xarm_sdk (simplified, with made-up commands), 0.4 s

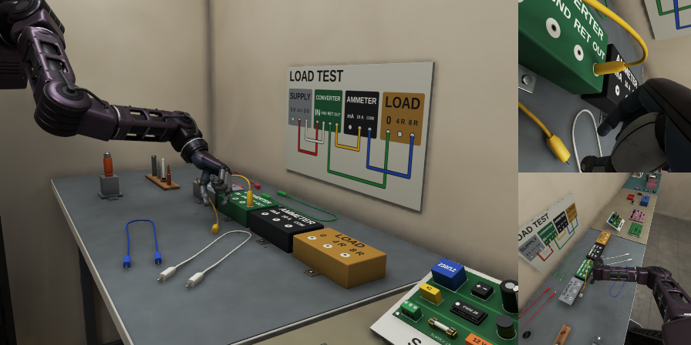R 97 -604 66, -49 -15 -86, 30 -95 0, 13, tips 13 21 105, 13 57 105, 6 37 62, -8 34 55, -18 32 50. Base. Camera -749 -1009 337, 92 33 -21, 34 -94 0
arm.set_servo_cartesian([96.6, -604.0, 65.7, -180.0, 31.0, 17.4])
arm.set_gripper_position(140)
arm.move_thumb(12.6, 20.9, 104.7)
arm.move_index(12.9, 57.0, 105.3)
arm.move_middle(5.6, 36.7, 61.8)
arm.move_ring(-8.2, 33.8, 55.2)
arm.move_little(-18.1, 32.4, 50.1)
base.move(0.0, 0.0, 0.0)

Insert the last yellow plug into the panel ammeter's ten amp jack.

arm.set_servo_cartesian([93.1, -606.0, 41.4, -179.9, 30.9, 17.5])
arm.set_gripper_position(139)
arm.move_thumb(12.7, 20.3, 104.6)
arm.move_index(12.8, 56.9, 105.2)
arm.move_middle(5.6, 36.7, 61.3)
arm.move_ring(-8.2, 33.5, 54.9)
arm.move_little(-17.9, 32.4, 50.2)
base.move(0.0, -0.1, 0.0)
